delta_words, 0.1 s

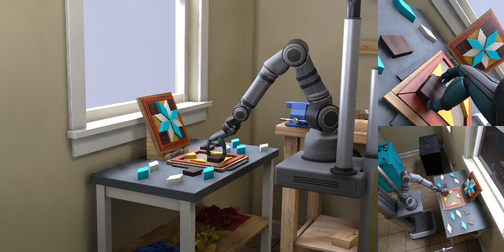R 114 477 2036, 2 100 5, -87 -1 49, 51, tips 13 7 104, 18 71 105, 3 72 105. Base. Camera 527, 0 17 99, 100 -1 0

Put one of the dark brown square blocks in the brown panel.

R left 1 down 4 away 2 tipaway 1 close 15t501504500i500498500m500498500 B500500500
